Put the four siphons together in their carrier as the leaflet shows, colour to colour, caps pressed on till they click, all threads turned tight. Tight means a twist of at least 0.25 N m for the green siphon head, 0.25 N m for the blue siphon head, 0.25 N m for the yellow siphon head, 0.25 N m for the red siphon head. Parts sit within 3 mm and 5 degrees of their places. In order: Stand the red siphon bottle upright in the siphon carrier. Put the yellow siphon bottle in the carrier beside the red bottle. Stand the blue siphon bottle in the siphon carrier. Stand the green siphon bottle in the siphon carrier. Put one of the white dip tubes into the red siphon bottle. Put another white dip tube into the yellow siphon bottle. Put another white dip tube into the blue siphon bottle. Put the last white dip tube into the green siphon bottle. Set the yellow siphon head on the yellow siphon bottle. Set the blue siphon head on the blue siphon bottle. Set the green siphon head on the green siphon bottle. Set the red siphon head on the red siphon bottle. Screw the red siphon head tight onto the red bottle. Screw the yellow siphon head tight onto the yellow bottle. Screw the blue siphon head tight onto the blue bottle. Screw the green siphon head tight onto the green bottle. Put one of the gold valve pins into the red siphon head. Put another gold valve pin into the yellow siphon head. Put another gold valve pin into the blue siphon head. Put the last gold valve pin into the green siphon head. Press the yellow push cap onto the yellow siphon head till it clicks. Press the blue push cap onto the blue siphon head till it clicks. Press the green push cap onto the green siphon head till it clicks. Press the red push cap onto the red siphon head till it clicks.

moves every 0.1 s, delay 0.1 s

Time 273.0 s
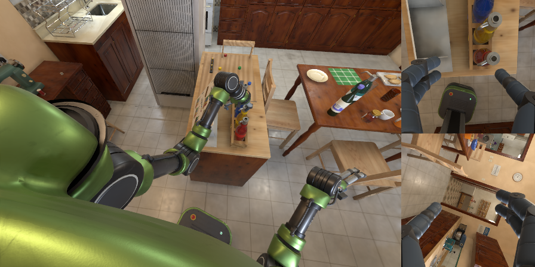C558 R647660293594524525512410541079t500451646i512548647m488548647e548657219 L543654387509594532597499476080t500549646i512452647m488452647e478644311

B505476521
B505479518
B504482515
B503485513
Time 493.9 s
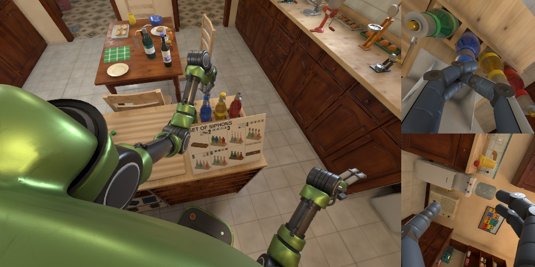C558 R648660292594524525512409541080t500451645i512547646m488548646e550657218 L505653412498600498572503569000t500493638i512505643m488503642e470635327

Lt500509504i500495503m500495503
Lt500512505i500492504m500492504
Lt500511505i500492504
Lm500492505
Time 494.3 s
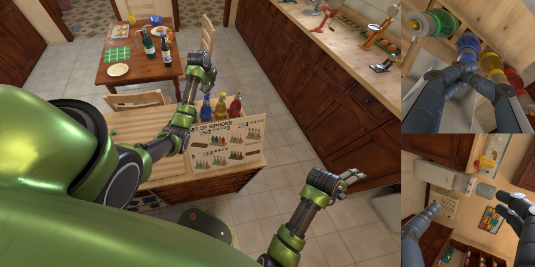C558 R648660293594524525512409541080t500451645i512547646m488548646e550657218 L505653412498600498572503569000t500495638i512505643m488503642e470635327

Lt500510504
L499493498t500512504i500490505m500492504
L499481499t500521505i500480506m500484504
L488475497500499500500t500528505i500473506m500477503
L468478494500497500500t500533505i500467507m500472504
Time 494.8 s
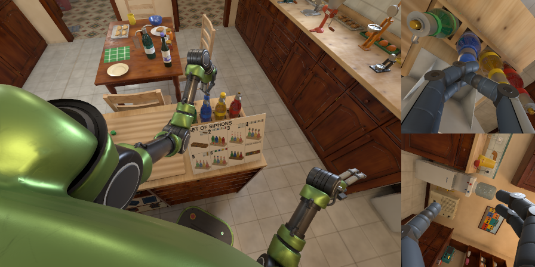C558 R648660293594524525512409541080t500451645i512547646m488548646e550657218 L505651412498600498572503569000t500497637i512506642m488500645e471634328

L447489491499495500500t500530505m500477502
L434499489499494501500t500514501i500483501m500487500
L428507488499494501500t500505501m500494499
L427513487499494501500t500501501i500495499
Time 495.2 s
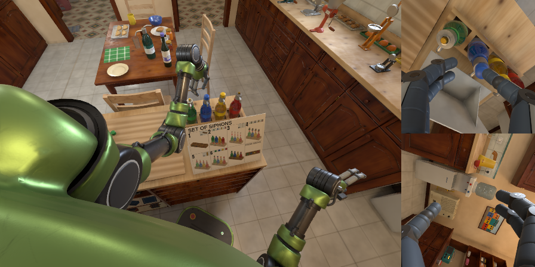C558 R648660293594524525512409541080t500451645i512547646m488548646e550657218 L492646410498600498569503573041t500531643i512474649m488472649e465636327

L428517487499494501500i500499499m500500499
L430521487499494501500t500499501
L431524488499494501500
L431527488499494501500
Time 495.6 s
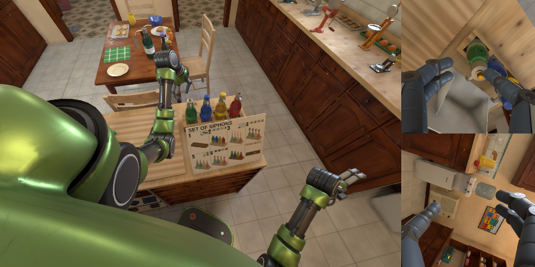C558 R648660293594524525512409541080t500451645i512547646m488548646e551657218 L469651406497600497564504577044t500532644i512470648m488470647e455641322

L431528488499494501500i500500499
L431528487499494501500
L432528487499494501500
L432528488499494501500t500499501m500501500
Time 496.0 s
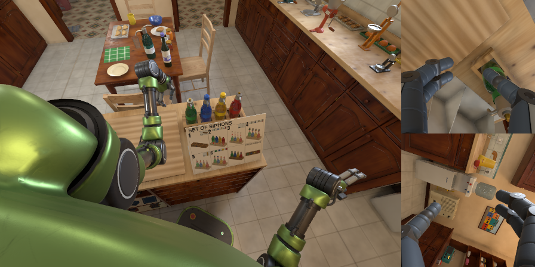C558 R648660293594524525512409541080t500451645i512547646m488548646e551657218 L446660403497600495558506581043t500531645i512471647m488470647e447645316

L432529488499494501500m500501499
L432529488499494501500i500501500
L432529488500494501500
L432528488500494501500
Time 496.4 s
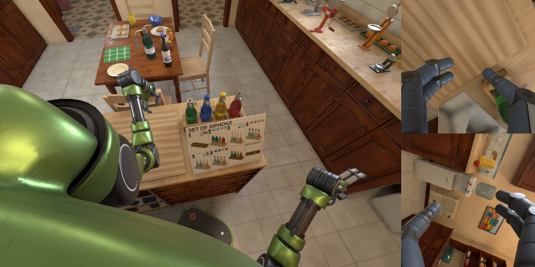C558 R648660293594524525512409541080t500451645i512547646m488548646e551657218 L424670399497600493553507585042t500530646i512470647m488471647e440646312

L432528488500494501500
L432527488499494501500
L432528488499494501500
L432528488499494501500
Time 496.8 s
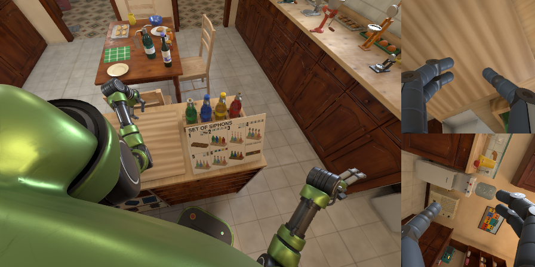C558 R648660293594524525512409541080t500451645i512547646m488548646e551657219 L402679396497600493547508588042t500530646i512471647m488471646e432646310

L433528487499494501500
L433528488500494502500
L433528487500494502500
L432528487500494501500
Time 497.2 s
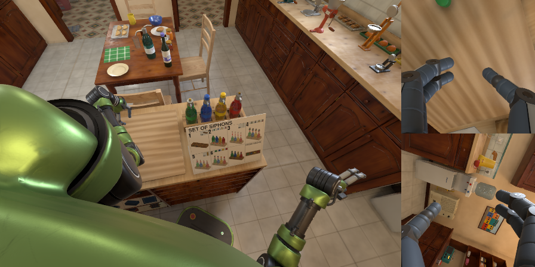C558 R648660293594524525512409541080t500451645i512547646m488548646e551657218 L380689392497600491541509591042t500530646i512471647m488471646e424642311

L434528488499495501500
L439528489499495501500
L451529490500496501500
L469529493500497501500
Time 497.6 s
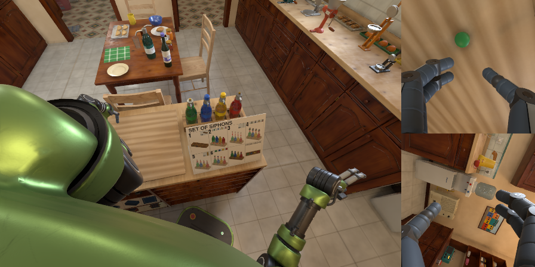C558 R648660293594524525512409541080t500451645i512547646m488548646e551657219 L359699389497599490535511593042t500530646i512471647m488471646e412635314

L485526495
L495516497
hold
hold
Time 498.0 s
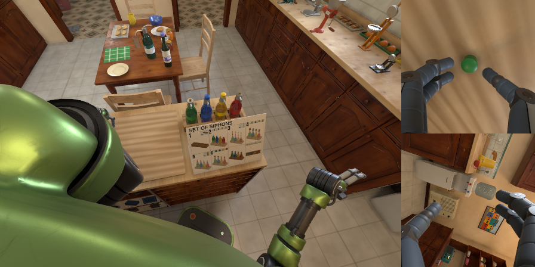C558 R648660293594524525512409541080t500451645i512547646m488548646e551657219 L351707387497599489533511594042t500530646i512471647m488471646e406629316

hold
hold
L503504498
L505509498500501500500
L505514499
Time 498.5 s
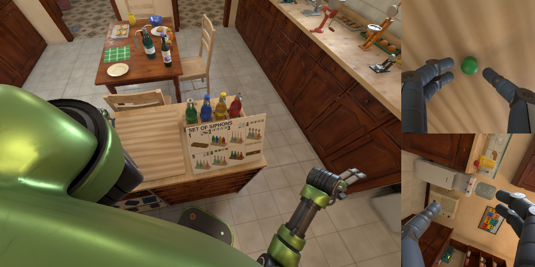C558 R648660293594524525512409541080t500451645i512547646m488548646e551657219 L351708387496599489533511594042t500530646i512471647m488471646e406629317

L503515499
L501514499
L500510499
L500505499
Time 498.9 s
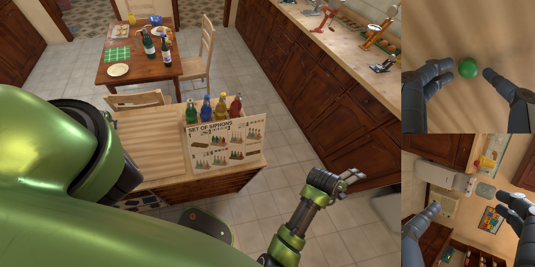C558 R648660293594524525512410541080t500451645i512547646m488548646e551657219 L352713387496599489533511594042t500530646i512471647m488471646e405628318

hold
L501500498
hold
hold
hold
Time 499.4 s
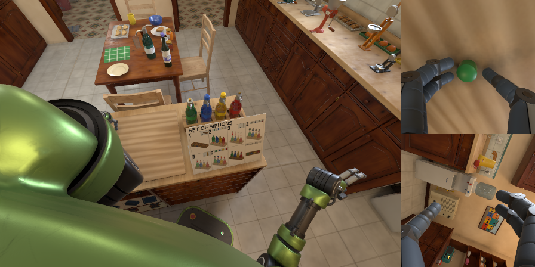C558 R648660293594524525512409541080t500451645i512547646m488548646e551657219 L352715387496599490533511594041t500530646i512471647m488471646e404627318

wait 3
Lt500495500i500505500m500505500
hold
Lt500495500i500506500
L501499499t500495500i500506500m500504500
Lt500495500i500506500m500504500
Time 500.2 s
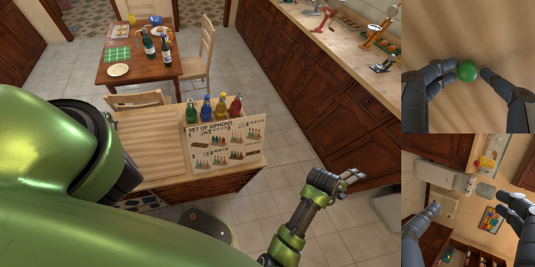C558 R648660293594524525512409541080t500451645i512547646m488548646e551657219 L352715387496599490533511594033t500526646i512476647m488476646e404627318

Lt500495500i500506500m500504500
Lt500495500i500506500m500504500
L501499498t500500499i500501500m500504501
Lt500498499i500502499m500501500
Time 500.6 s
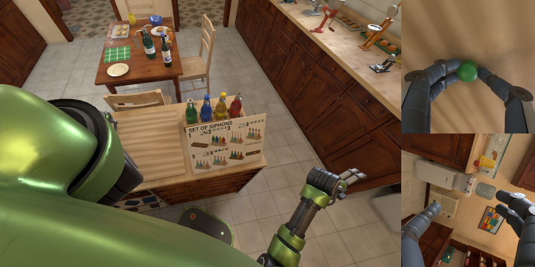C558 R648660293594524525512409541080t500451645i512547646m488548646e551657219 L352715387496599489533511594024t500521646i512481647m488480646e405627318

Lt500487495i500511496m500508497
Lt500476490i500519492m500516493
Lt500470485i500525489m500522490
L500491499
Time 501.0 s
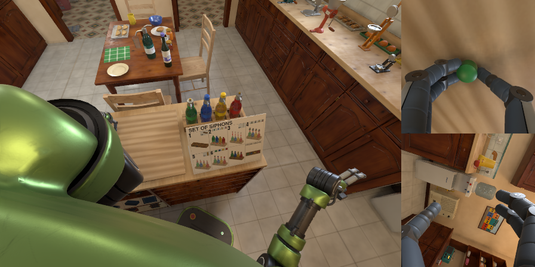C558 R648660293594524525512409541080t500451645i512547646m488548646e551657219 L352715387496599489533511594020t500519645i512482647m488482646e405627318

L501479499
L507466500t500478490i500521491m500517493
L520455501500501500500t500481492i500518493m500515494
L536452502500502500500t500480492i500519493m500516494
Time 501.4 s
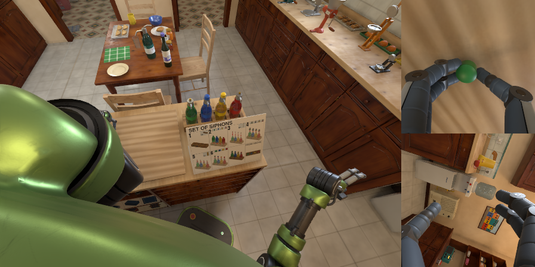C558 R648660293594524525512409541080t500451645i512547646m488548646e551657218 L353710387496599490533511594019t500518644i512482647m488482646e407630316

L550454504500503500500t500477490i500522491m500518493
L560459505500504500500t500474487i500524489m500521491
L565464506500504500500t500473487i500525489m500522491
L567466506500504500500
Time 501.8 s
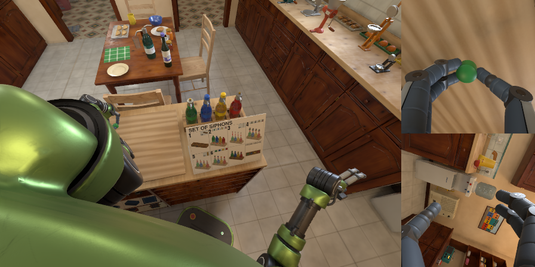C558 R648660293594524525512409541080t500451645i512547646m488548646e551657219 L366696389496599490536511593019t500518644i512482646m488482646e417639312

L567468507500504499500
L567468506500505499500
L567468507500505499500
L567468506500504499500
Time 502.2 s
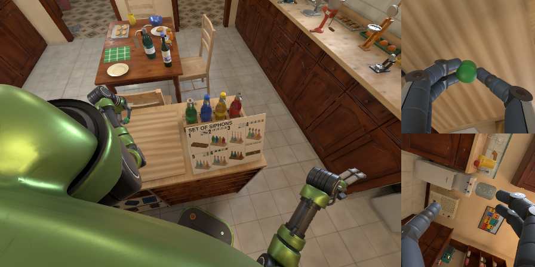C558 R648660293594524525512409541080t500451645i512547646m488548646e551657219 L387685392495599490540511591019t500518644i512482646m488482646e428644309

L567468507500504500500
L567468506499504500500
L567468507499505500500t500475488i500523490m500520491
L567468507500504499500t500481492i500518493m500515494
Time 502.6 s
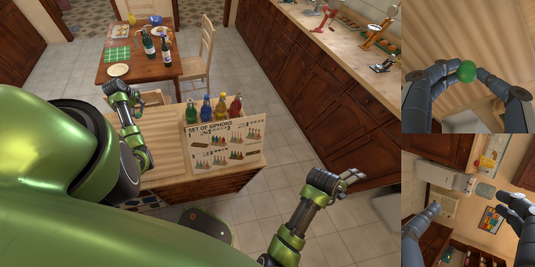C558 R648660293594524525512409541080t500451645i512547646m488548646e551657219 L409675395494599491545511589019t500518644i512482646m488482646e436647309

L567469507500504499500t500481493
L567468506500504499500
L567468506500505500500
L567468507500505500500
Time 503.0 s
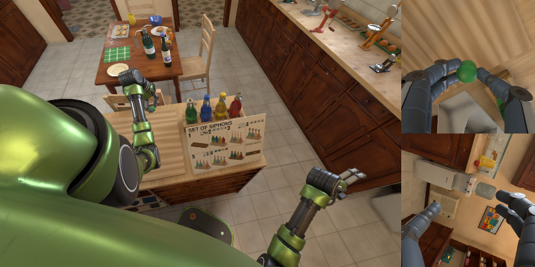C558 R648660293594524525512409541080t500451645i512547646m488548646e551657218 L430666397494599491549511586020t500519645i512482646m488482646e442646312

L567468507500504499500
L567468507500504499500
L567468507500504499500
L567469507500505500500
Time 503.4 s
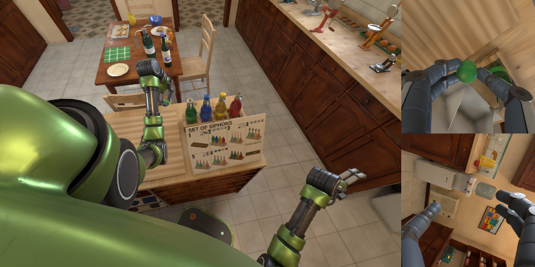C558 R648660293594524525512409541080t500451645i512547646m488548646e551657218 L452655400494599491553511584020t500519645i512482646m488482646e450644317

L568471506500505500500
L566479506500504500500
L561489506500504499500
L548503504
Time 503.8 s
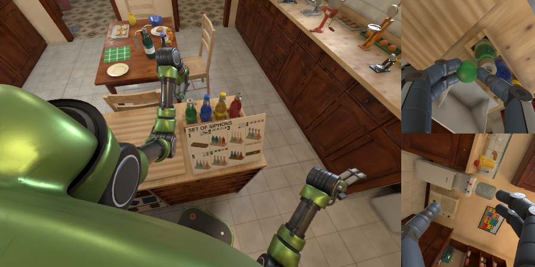C558 R648660293594524525512409541080t500451645i512547646m488548646e551657218 L473647403493599491558511581020t500519645i512482646m488482646e459639324

L529516502
L513520500
hold
hold
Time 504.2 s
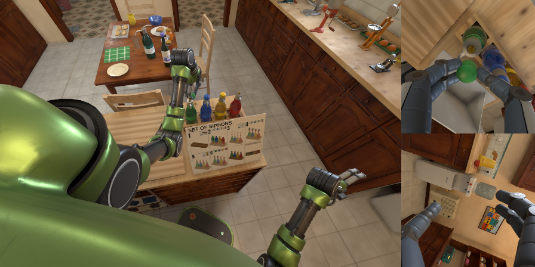C558 R648660293594524525512409541080t500451645i512547646m488548646e550657218 L485650404493599491559511580020t500519645i512482646m488482646e463639324

L500502499
hold
hold
hold
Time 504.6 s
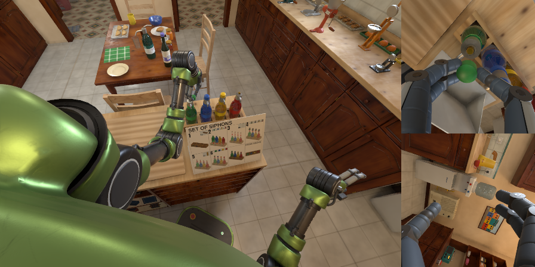C558 R648660293594524525512409541080t500451645i512547646m488548646e550657218 L486651404494599491560511580020t500519645i512482646m488482646e464639323

hold
L499499499
L498499499
hold
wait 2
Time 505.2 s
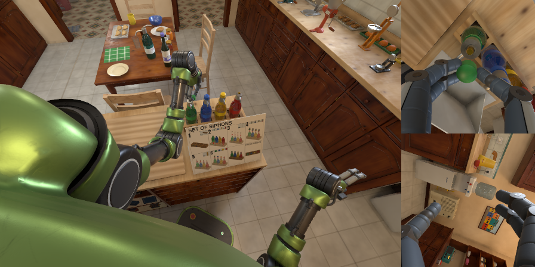C558 R648660293594524525512409541080t500451645i512547646m488548646e550657218 L485652405494599491560511580020t500519645i512482646m488482646e463639323

L491499505502500501500
L484499511504500502500
L484502510
L490506506
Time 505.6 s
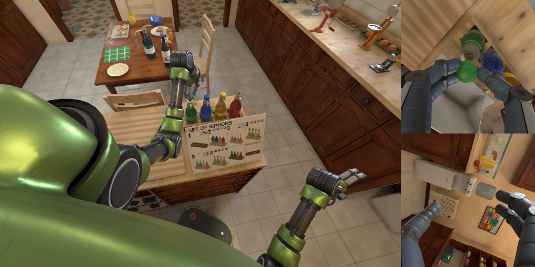C558 R648660293594524525512409541080t500451645i512547646m488548646e550657218 L482651407493600493559510580020t500519645i512482646m488482646e463639323

L495511502501500501500
L499514500
L500513499
L500511499
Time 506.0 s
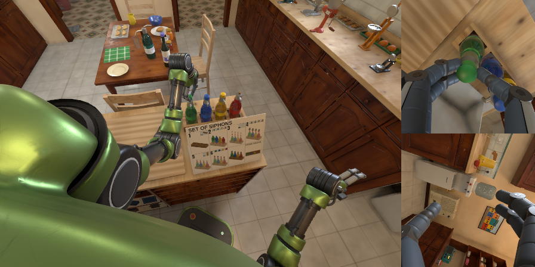C558 R648660293594524525512409541080t500451645i512547646m488548646e550657218 L481655408492599494559510580020t500519645i512482646m488482646e462640323

L500507498
L500505498
hold
L500501499
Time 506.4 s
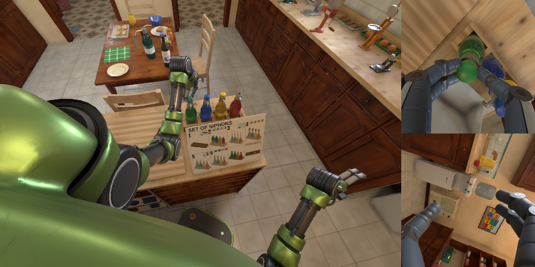C558 R648660293594524525512409541080t500451645i512547646m488548646e550657218 L481658408491599495559510580020t500519645i512482646m488482646e462641321

hold
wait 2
L499506499
L499513499
L499519499t500480491i500520492m500517493
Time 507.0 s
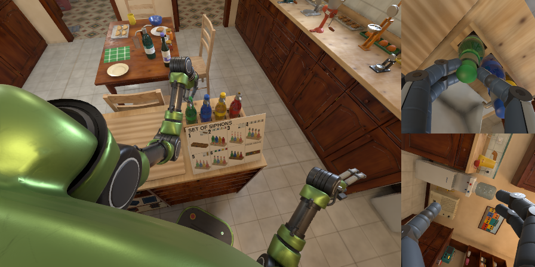C558 R648660293594524525512409541080t500451645i512547646m488548646e550657218 L481658408492600495559509580019t500519645i512482646m488482646e462641321

L499524498t500477490i500522491m500519492
L499524499t500473487i500523491m500520493
L499520499t500472486i500524490m500521492
L499513499
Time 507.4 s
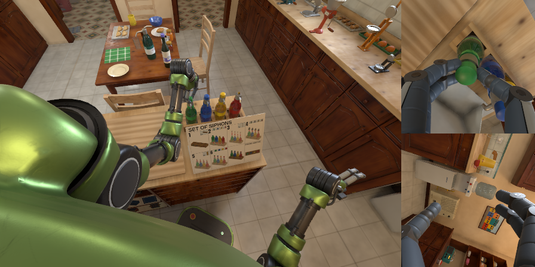C558 R648660294594524525512409540080t500451645i512547646m488548646e551658221 L481660410491600496559508580019t500518644i512482646m488482645e462641323

L499506499
L499502499
L499500498
L499500498
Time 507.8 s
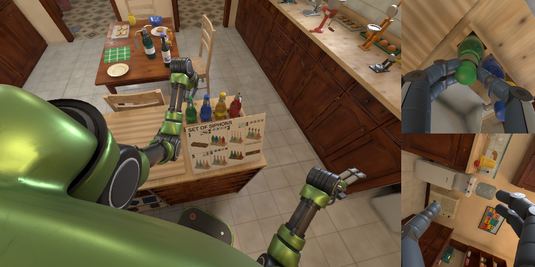C558 R648660293594524525512410541080t500451645i512547646m488548646e551657219 L481659409491599495559509580019t500517644i512482646m488481645e462641322

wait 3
L499501498
hold
Lt500486495i500513496m500511497
Lt500499500i500501500m500501500
Lt500501500i500499500m500499500
Lt500502500i500497500m500497500
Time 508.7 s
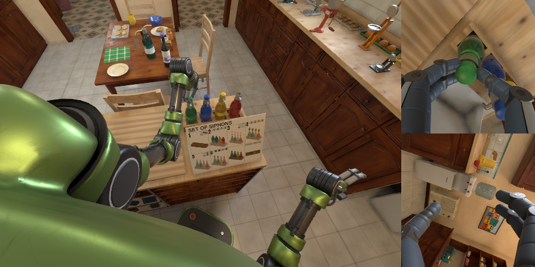C558 R648660293594524525512409541080t500451645i512547646m488548646e550657218 L481659408491599495559509580020t500519644i512481646m488481646e462641321

Lt500503500i500497500m500496500
Lt500507500i500492500m500492500
Lt500510501i500492500
Li500494500m500495501
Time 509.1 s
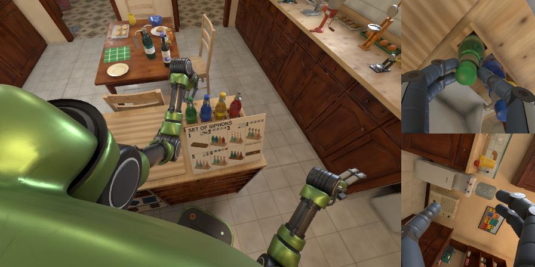C558 R648660293594524525512410541080t500451645i512547646m488548646e550657218 L481660408491599495559509580029t500523644i512477647m488476646e462641321

Lt500504501
hold
L500496499
L500490499
L500484499501500498500
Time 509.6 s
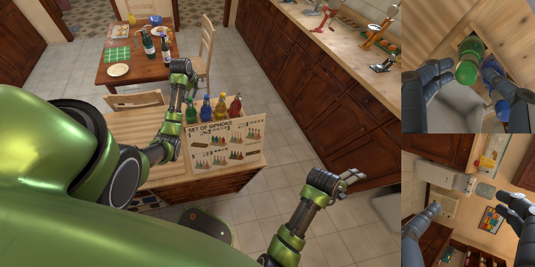C558 R648660293594524525512409541080t500451645i512547646m488548646e550657218 L481659408491599495559509580042t500530645i512471647m488471647e462641321

L500480499503500494500
L499482499503500493500
L499488499
hold
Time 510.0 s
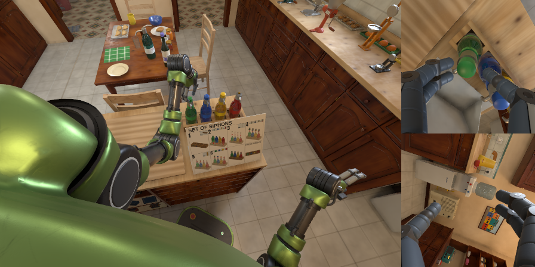C558 R648660293594524525512409541080t500451645i512547646m488548646e550657218 L481654408496600497560505580042t500530646i512471647m488471647e461641322

L500497499
hold
hold
Lt500496500i500504500m500505500
Lt500495500i500505500
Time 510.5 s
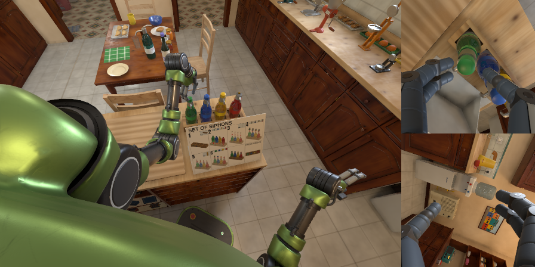C558 R648660293594524525512410541080t500451645i512547646m488548646e550657218 L481653408498600497560503580042t500530646i512471647m488471647e460640322

Lt500495500i500505500m500505500
Lt500495500i500505500m500505500
Lt500495500i500505500m500505500
Lt500495500i500505500m500505500
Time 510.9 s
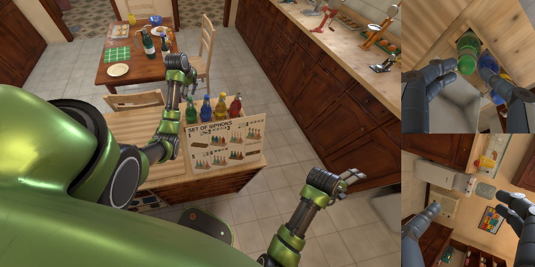C558 R648660293594524525512409541080t500451645i512547646m488548646e550657218 L481653408498600497560503580031t500525645i512477647m488477647e460640322

Lt500495500i500505500m500505500
Lt500495500i500505500m500505500
Lt500495500i500505500m500505500
Lt500495500i500505500m500505500
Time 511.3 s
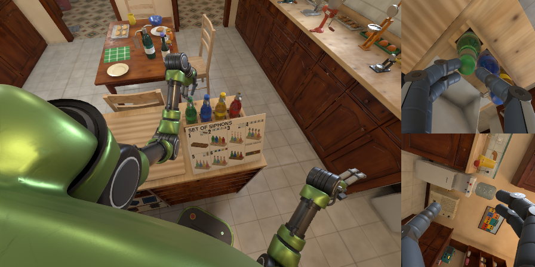C558 R648660293594524525512409541080t500451645i512547646m488548646e550657218 L481653408498600497560503580019t500518645i512482647m488483647e460640322

Lt500495500i500505500m500505500
Lt500495500i500505500m500506500
Lt500495500i500505500m500506500
Lt500495500i500505500m500506500
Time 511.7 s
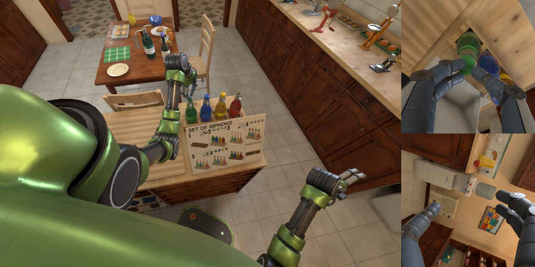C558 R648660293594524525512409541080t500451645i512547646m488548646e550657218 L481653408498600497560503580007t500512646i512488647m488488647e460640322

Lt500495500i500505500m500506500
Lt500499500i500501500m500501500
L500500499t500492496i500506497m500507497
L500507499t500483491i500514494m500514493
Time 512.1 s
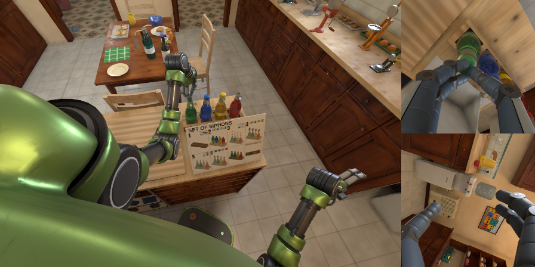C558 R648660293594524525512409541080t500451645i512547646m488548646e550657218 L481653408498600497560503580000t500507646i512493647m488495647e460640322

L500515499t500475484i500521489m500521488
L499519499t500482489i500515492m500516491
L499522498t500483490m500514493
L499523499t500479486i500517491m500518491
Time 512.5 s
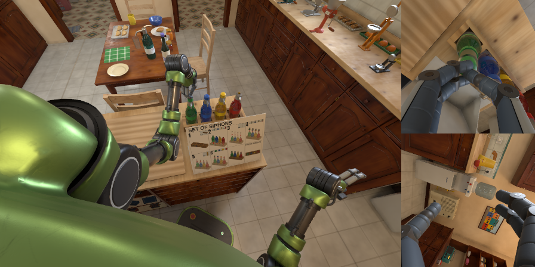C558 R648660293594524525512409541080t500451645i512547646m488548646e550657219 L481654409498600498560503580000t500501642i512499644m488499644e460641322

L500521500
L500514501
L500505501
L500499501
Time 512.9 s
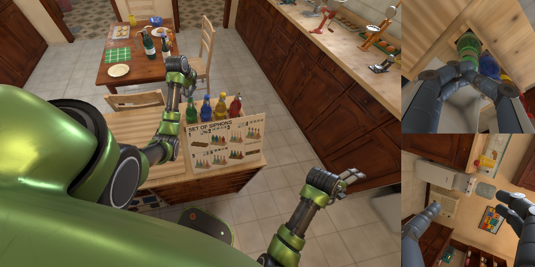C558 R648660294594524525512409540080t500451645i512547646m488548646e551658221 L481655410498600499560502580000t500500641i512500643m488500643e460641323

L500494501
L500493499500500500500
hold
hold
